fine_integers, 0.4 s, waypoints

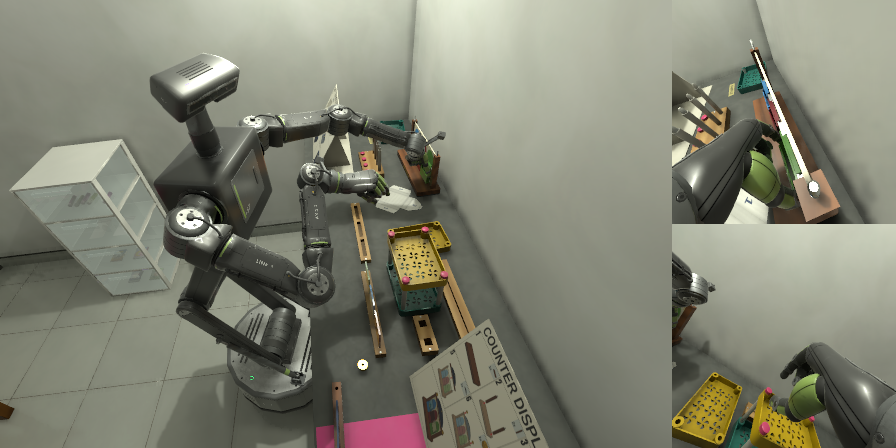R 457 91 286, 52 14 -84, 81 23 54, 16, tips 15 26 125, 15 70 126, 6 43 76, -10 40 66, -21 39 59. L 614 530 85, 37 5 -93, 29 -95 6, 54, tips 15 0 124, 15 -92 126, 6 -45 63, -10 -43 56, -22 -42 51. Base. Camera 514 -681 925, -18 70 -69, 98 17 -8
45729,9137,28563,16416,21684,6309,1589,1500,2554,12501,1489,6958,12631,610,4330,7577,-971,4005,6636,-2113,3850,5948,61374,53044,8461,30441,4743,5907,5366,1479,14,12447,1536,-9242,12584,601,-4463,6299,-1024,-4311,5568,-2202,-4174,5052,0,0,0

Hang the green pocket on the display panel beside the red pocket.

45723,9157,28566,16420,21685,6319,9600,1496,-1191,12359,1833,10575,12403,482,10008,12603,-1267,10119,12253,-2905,9778,10549,61379,53050,8475,30442,4753,5907,3867,1516,-827,12527,1493,-8375,12651,602,-4471,6300,-1063,-4256,5624,-2159,-4175,5041,-5,-25,0
